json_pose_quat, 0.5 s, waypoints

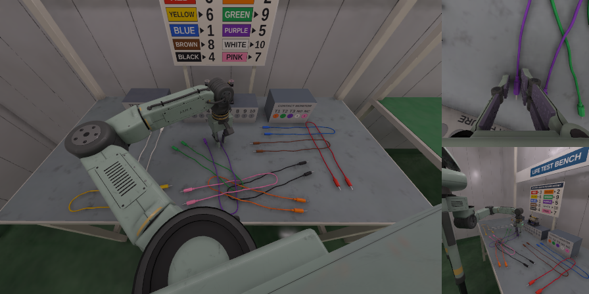R 641 -156 18, 0 0 -100, -18 98 0, 21. Base. Head -18 52. Camera 226 -23 528, 59 -19 -79, -31 -95 0
{"arm": {"position": [0.641, -0.156, 0.018], "rotation": [0.001, -0.090, 0.996, -0.001], "gripper": 0.021}, "base": [0.000, 0.000, 0.000], "head": [-0.315, 0.906]}

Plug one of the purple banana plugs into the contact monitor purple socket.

{"arm": {"position": [0.642, -0.161, 0.008], "rotation": [-0.003, -0.076, 0.997, -0.002], "gripper": 0.011}, "base": [-0.001, 0.000, -0.001]}
